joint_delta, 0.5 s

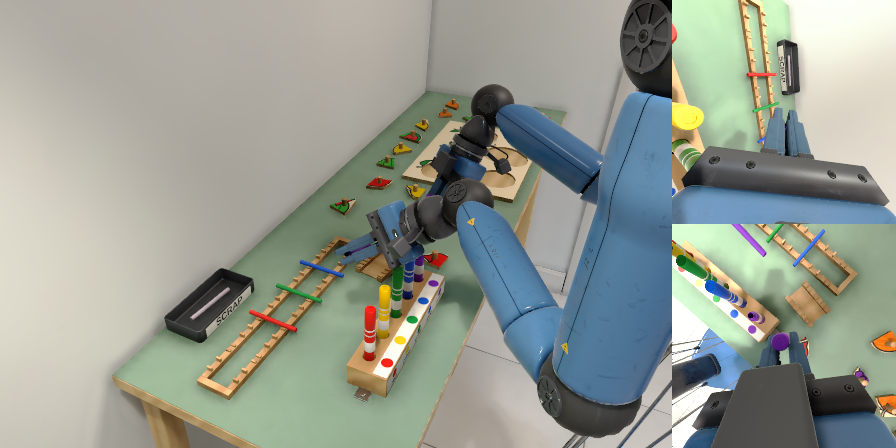R joints -10 13 99 25 -98 -58, 528 -41 150, 12 45 -88, 96 -27 0, 17. L joints -26 -6 110 -49 -76 -51, 514 186 162, 67 49 -56, 65 -1 76, 7. Torso joints 707. Base. Camera -61 659 707, 66 -52 -54, -62 -78 -1

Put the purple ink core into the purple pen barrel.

R500500500500500500483 L368434515308665246497 B500500500
